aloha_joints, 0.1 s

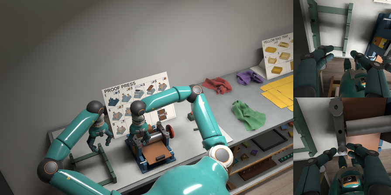R joints 141 50 -79 106 -62 91 9, 405 -12 160, 1 0 -100, -20 -98 0, 25, tips 0 -22 145, 12 19 146, -12 22 147. L joints 139 71 -80 103 -61 101 -29, 458 167 202, 0 0 -100, -6 -100 0, 42, tips 0 30 145, 12 -29 147, -12 -29 147. Torso joints 376. Base. Camera -372 443 1177, 65 -42 -63, -54 -84 0
[2.425, 1.247, -1.389, 1.802, -1.073, 1.760, -0.504, 0.33, 0.000, 0.030, 0.145, 0.012, -0.029, 0.147, -0.012, -0.029, 0.147, 2.453, 0.866, -1.381, 1.850, -1.085, 1.587, 0.158, 0.20, 0.000, -0.022, 0.145, 0.012, 0.019, 0.146, -0.012, 0.022, 0.147, 0.376, 0.000, 0.000, 0.000]

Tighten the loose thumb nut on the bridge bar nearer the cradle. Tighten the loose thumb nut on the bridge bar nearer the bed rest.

[2.425, 1.247, -1.388, 1.802, -1.073, 1.760, -0.504, 0.33, 0.000, 0.030, 0.145, 0.012, -0.029, 0.147, -0.012, -0.029, 0.146, 2.452, 0.866, -1.380, 1.850, -1.086, 1.588, 0.155, 0.29, 0.000, -0.027, 0.145, 0.012, 0.025, 0.146, -0.012, 0.026, 0.147, 0.376, 0.000, 0.000, 0.000]
